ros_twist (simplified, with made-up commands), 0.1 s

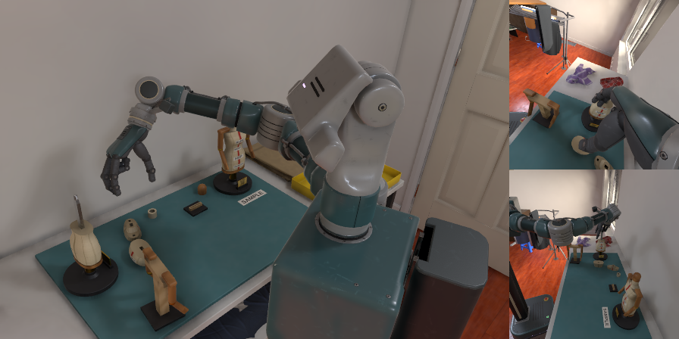R 585 -180 280, -30 14 -94, 40 92 1, 78, tips 15 0 124, 24 93 126, 6 93 126, -10 41 67, -21 39 60. Base. Camera -23 500 891, 34 -77 -54, -90 -43 5

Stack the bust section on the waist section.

twist: {linear: {x: 0.025, y: -0.031, z: -0.295}, angular: {x: -0.06, y: -0.09, z: -0.06}}
gripper: {position: 0.078}
thumb: {thumb_x: 0.000, thumb_y: 0.000, thumb_z: 0.000}
index: {index_x: 0.000, index_y: 0.000, index_z: 0.000}
middle: {middle_x: 0.000, middle_y: 0.000, middle_z: 0.000}
ring: {ring_x: 0.000, ring_y: 0.000, ring_z: 0.000}
little: {little_x: 0.000, little_y: 0.000, little_z: 0.000}
cmd_vel: {linear: {x: 0.000, y: 0.000}, angular: {z: 0.00}}
